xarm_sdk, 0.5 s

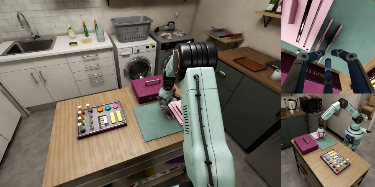R 460 -321 75, 1 0 -100, 29 96 0, 20, tips 0 -18 147, 16 9 147, -15 9 146. Base. Head -34 41. Camera 38 162 724, 62 -42 -66, -57 -82 0
arm.set_servo_cartesian([460.4, -320.7, 74.7, 179.8, 0.5, 163.2])
arm.set_gripper_position(120)
arm.move_thumb(0.0, -18.2, 146.5)
arm.move_index(15.7, 9.1, 146.7)
arm.move_middle(-15.4, 9.0, 146.3)
base.move(0.0, 0.0, 0.0)
head.move(-34.4, 41.3)

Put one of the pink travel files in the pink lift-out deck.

arm.set_servo_cartesian([460.6, -320.3, 60.7, 179.9, 0.4, 163.2])
arm.move_thumb(0.0, -17.9, 146.2)
arm.move_index(15.4, 8.9, 146.6)
arm.move_middle(-15.7, 9.2, 146.4)
base.move(0.0, 0.1, 0.0)
